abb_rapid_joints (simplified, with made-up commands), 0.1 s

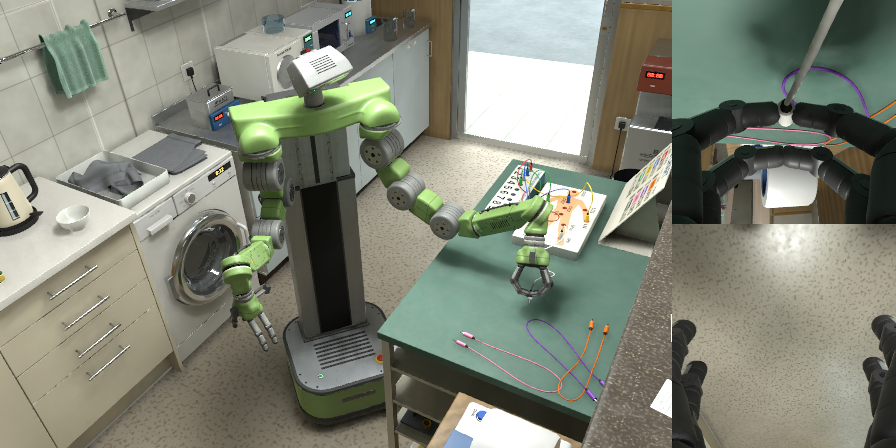R joints 26 -37 94 57 113 157 58, 396 -342 818, -2 3 -100, 87 48 0, 126, tips 18 -74 147, 18 74 147, -18 74 147, -18 -74 147. L joints 39 31 22 68 83 -132 -105, 611 452 874, 49 -30 -82, 60 80 6, 6, tips 18 12 130, 18 -10 130, -18 -5 131, -18 6 131. Torso joints 584. Base. Camera 1749 -350 2111, -80 18 -57, 28 96 -9
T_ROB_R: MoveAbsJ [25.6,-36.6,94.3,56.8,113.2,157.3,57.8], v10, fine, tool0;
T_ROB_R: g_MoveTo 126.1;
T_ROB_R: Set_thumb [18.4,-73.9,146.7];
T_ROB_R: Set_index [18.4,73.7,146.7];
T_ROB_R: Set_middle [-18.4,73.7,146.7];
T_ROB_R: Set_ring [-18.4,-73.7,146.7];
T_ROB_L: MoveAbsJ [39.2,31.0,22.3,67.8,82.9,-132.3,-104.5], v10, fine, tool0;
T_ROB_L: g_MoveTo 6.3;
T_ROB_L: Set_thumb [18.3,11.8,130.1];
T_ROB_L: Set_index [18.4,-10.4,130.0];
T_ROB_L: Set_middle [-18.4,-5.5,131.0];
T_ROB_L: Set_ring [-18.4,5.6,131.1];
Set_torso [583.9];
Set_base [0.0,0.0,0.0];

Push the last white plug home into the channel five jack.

T_ROB_R: Set_thumb [18.4,-73.8,146.7];
T_ROB_R: Set_index [18.4,73.6,146.7];
T_ROB_R: Set_middle [-18.4,73.6,146.7];
T_ROB_R: Set_ring [-18.4,-73.6,146.7];
T_ROB_L: MoveAbsJ [41.6,25.4,30.2,70.4,86.3,-144.9,-96.3], v400, fine, tool0;
T_ROB_L: g_MoveTo 0.0;
T_ROB_L: Set_thumb [18.4,2.5,124.3];
T_ROB_L: Set_index [18.4,4.2,121.2];
T_ROB_L: Set_middle [-18.4,11.5,119.4];
T_ROB_L: Set_ring [-18.4,-11.4,119.5];
Set_base [-0.1,0.0,0.0];
